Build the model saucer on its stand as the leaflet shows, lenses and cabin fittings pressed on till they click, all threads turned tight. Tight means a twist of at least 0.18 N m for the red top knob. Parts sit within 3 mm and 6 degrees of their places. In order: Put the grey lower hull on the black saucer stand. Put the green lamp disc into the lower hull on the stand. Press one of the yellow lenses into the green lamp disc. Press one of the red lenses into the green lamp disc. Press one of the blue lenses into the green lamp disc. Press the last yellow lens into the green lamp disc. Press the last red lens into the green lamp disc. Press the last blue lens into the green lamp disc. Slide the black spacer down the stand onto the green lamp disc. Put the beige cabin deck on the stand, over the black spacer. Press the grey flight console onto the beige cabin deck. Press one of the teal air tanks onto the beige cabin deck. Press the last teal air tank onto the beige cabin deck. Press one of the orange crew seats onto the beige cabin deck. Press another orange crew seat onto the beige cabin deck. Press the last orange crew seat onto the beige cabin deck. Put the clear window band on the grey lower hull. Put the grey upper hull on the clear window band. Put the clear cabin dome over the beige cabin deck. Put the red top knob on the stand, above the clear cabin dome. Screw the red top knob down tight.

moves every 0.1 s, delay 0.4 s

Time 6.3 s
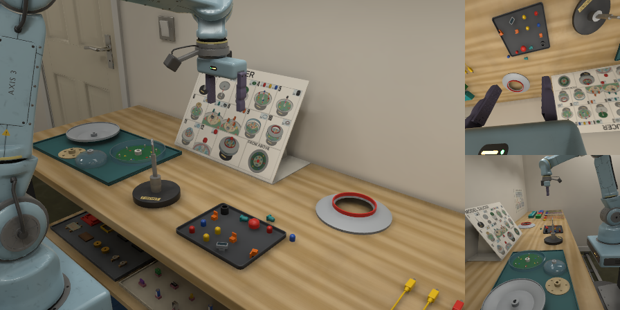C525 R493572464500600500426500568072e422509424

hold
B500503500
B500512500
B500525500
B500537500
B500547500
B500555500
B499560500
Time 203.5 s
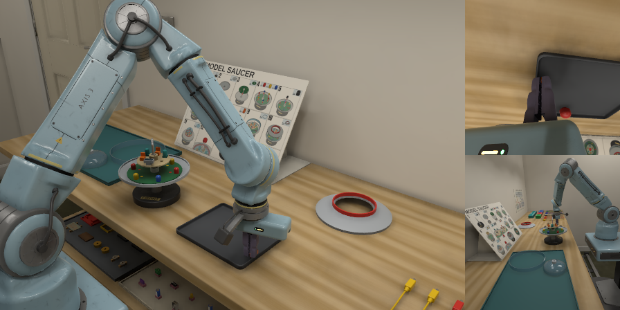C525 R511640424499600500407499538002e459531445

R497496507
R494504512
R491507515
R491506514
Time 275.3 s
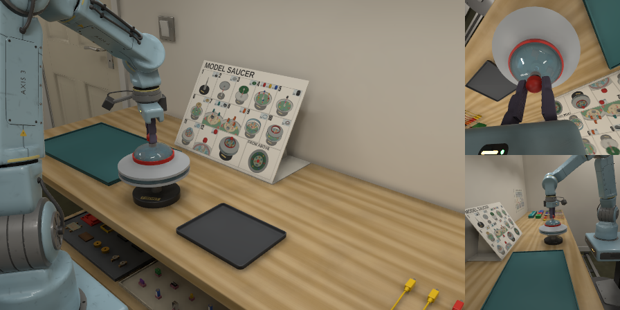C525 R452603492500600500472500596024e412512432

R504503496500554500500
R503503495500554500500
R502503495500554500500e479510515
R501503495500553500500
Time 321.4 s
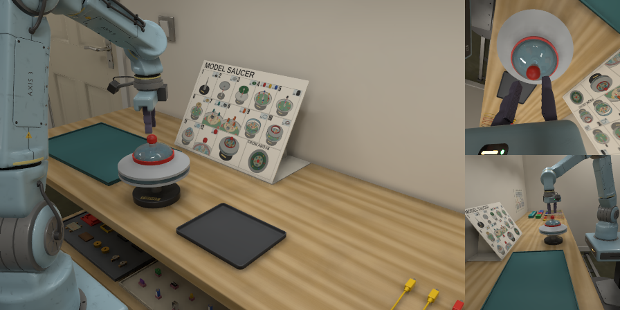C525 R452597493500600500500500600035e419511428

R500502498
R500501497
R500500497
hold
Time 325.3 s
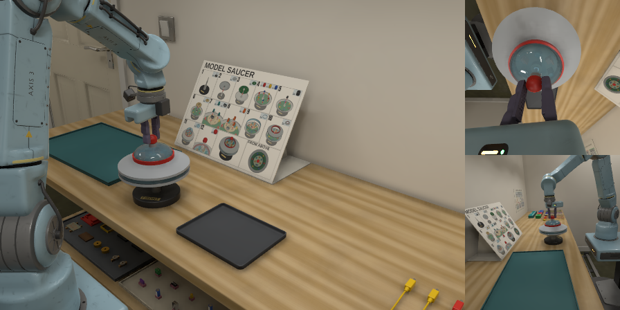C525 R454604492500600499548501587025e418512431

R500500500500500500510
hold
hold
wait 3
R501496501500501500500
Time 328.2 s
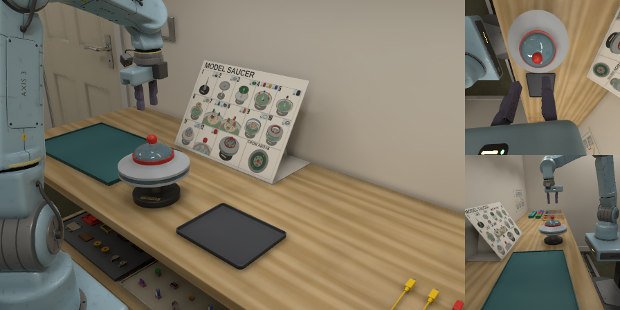C525 R454581492500600500550500587035e417509422

done
